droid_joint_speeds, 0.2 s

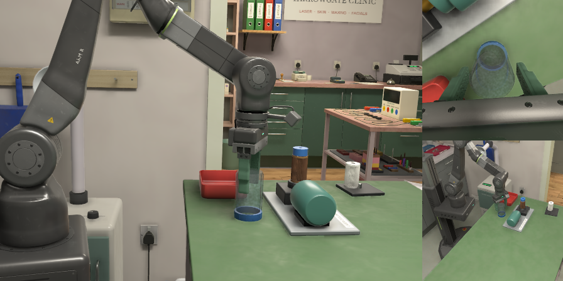R joints 6 29 92 0 58 -150, 499 -111 76, 0 0 -100, -59 -81 0, 71. Torso joints 412. Camera 136 -1023 352, 28 94 -19, 96 -28 3

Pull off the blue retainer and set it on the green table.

[-0.01, -0.20, -0.18, 0.00, 0.38, 0.01, 0.36, 0.000]
